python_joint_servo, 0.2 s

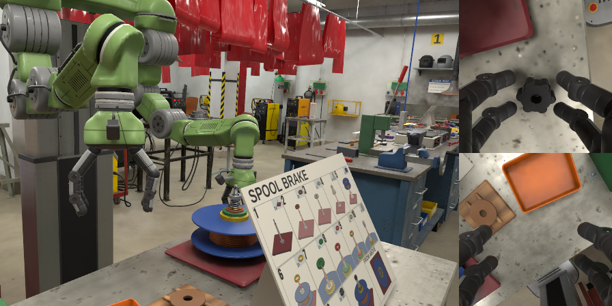R joints 10 2 87 24 126 137 -117, 564 -295 1054, 8 -5 -100, -58 -82 0, 84, tips 18 -50 147, 18 50 147, -18 50 147, -18 -50 147. L joints 0 -26 72 52 138 122 123, 462 198 876, 0 0 -100, -97 26 0, 39, tips 19 28 147, 18 -27 146, -18 -28 146, -18 28 147. Torso joints 773. Base. Camera 1067 -647 1254, -60 78 -18, 78 62 5
right.servo_j([0.180, 0.026, 1.522, 0.412, 2.201, 2.389, -2.050])
right.gripper.move(0.084)
right.move_thumb(0.018, -0.050, 0.147)
right.move_index(0.018, 0.050, 0.147)
right.move_middle(-0.018, 0.050, 0.147)
right.move_ring(-0.018, -0.050, 0.147)
left.servo_j([0.002, -0.459, 1.265, 0.916, 2.409, 2.131, 2.141])
left.gripper.move(0.039)
left.move_thumb(0.019, 0.028, 0.147)
left.move_index(0.018, -0.027, 0.146)
left.move_middle(-0.018, -0.028, 0.146)
left.move_ring(-0.018, 0.028, 0.147)
torso.move(0.773)
base.move(0.000, 0.000, 0.000)

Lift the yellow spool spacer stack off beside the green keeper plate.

right.servo_j([0.181, 0.024, 1.521, 0.416, 2.203, 2.386, -2.047])
left.servo_j([0.002, -0.479, 1.328, 0.919, 2.366, 2.203, 2.098])
left.move_thumb(0.019, 0.027, 0.146)
left.move_index(0.018, -0.028, 0.147)
left.move_ring(-0.018, 0.028, 0.146)
